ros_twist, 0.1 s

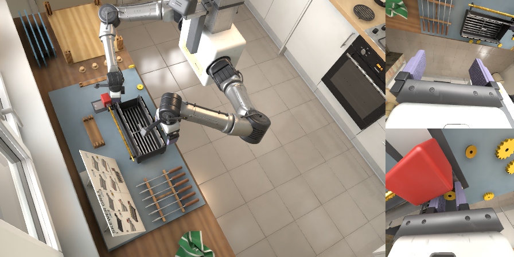R 474 -98 939, 0 0 -100, -35 -94 0, 23. L 438 395 1391, 0 0 -100, 0 -100 0, 94. Base. Camera 757 858 2454, -34 -35 -87, -87 46 16

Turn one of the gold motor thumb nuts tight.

right_twist: {linear: {x: -0.001, y: -0.004, z: -0.001}, angular: {x: 0.00, y: 0.00, z: -2.07}}
right_gripper: {position: 0.017}
left_twist: {linear: {x: 0.000, y: 0.000, z: 0.000}, angular: {x: 0.00, y: 0.00, z: 0.00}}
left_gripper: {position: 0.094}
cmd_vel: {linear: {x: 0.000, y: 0.000}, angular: {z: 0.00}}
